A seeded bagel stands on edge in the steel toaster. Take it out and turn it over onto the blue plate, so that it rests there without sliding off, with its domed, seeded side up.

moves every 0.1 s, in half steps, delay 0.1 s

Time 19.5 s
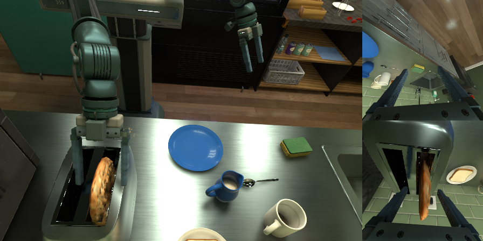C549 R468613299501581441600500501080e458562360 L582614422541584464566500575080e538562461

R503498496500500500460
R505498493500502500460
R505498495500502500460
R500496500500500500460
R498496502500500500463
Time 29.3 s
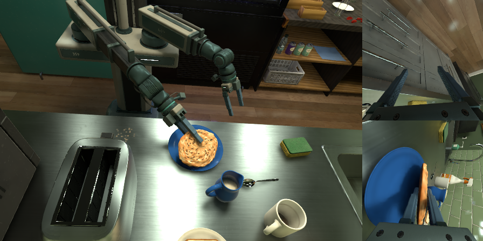C549 R530652356570547446538412471020e472622410 L582675422541584464566500575080e538622461

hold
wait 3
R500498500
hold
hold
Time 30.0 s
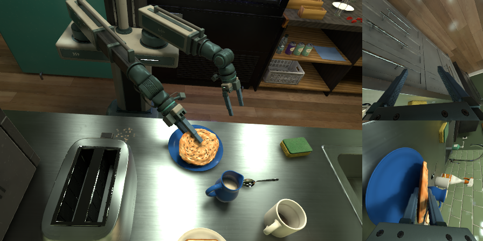C549 R530652356570548447538412471020e472622410 L582675422541584464566500575080e538622461

hold
R498496502500500500539
hold
hold
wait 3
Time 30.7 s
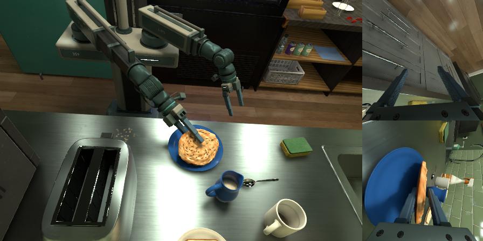C549 R531652356570548447538412471037e472622410 L582675422541584464566500575080e538622461

hold
hold
R488496510
R467496525
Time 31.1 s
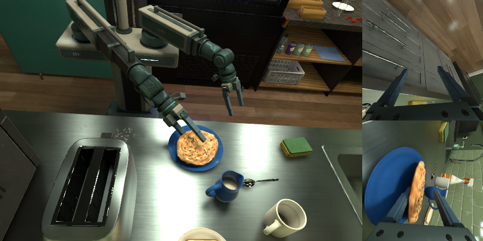C549 R530652356570548447538412471059e472622410 L582675422541584464566500575080e538622461

R451494538498500500500
R444492543498500498500
R444486543497500495500
R446476544493500491500
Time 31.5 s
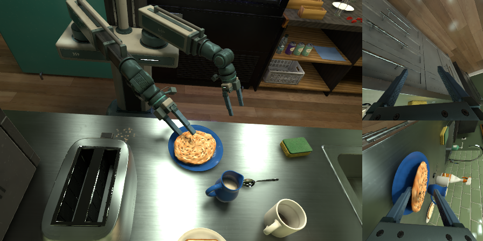C549 R521652363570547446537412471059e464622417 L582675422541584464566500575080e538622461

R446462544488500486521
R446450542485500481500
R446446542485500479500
R447446540485500479500
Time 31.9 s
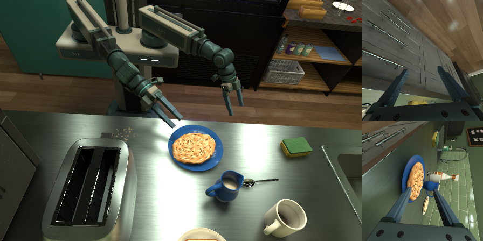C549 R510644372575534443527406479059e451622428 L582675422541584464566500575080e538622461

R454452535487502484500
R467464527490502488500
R481478515493500493500 L500498502
R491490507
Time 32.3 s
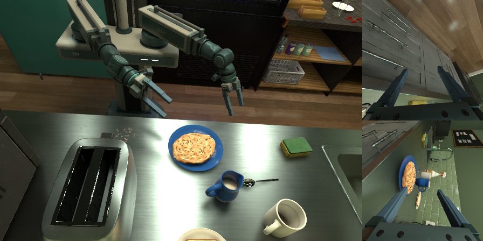C549 R501636379577521440517402487080e441622438 L582675422541584464566500575080e538622461

R498496502
hold
hold
hold
